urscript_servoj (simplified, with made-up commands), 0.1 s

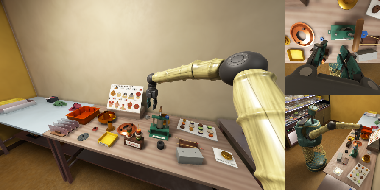R joints 133 19 40 77 -42 -75 70, 867 -146 1099, 1 -1 -100, -61 -79 0, 41. Torso joints 560. Base. Camera 143 -8 1451, 94 -8 -32, -8 -100 0
servoj([2.3250, 0.3383, 0.6920, 1.3405, -0.7350, -1.3062, 1.2181])
rq_move(161)
set_torso([0.560])
set_base([0.000, 0.000, 0.0000])

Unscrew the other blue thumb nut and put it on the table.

servoj([2.3874, 0.3564, 0.6075, 1.3413, -0.6797, -1.3156, 1.4409])
set_base([0.000, 0.000, 0.0001])
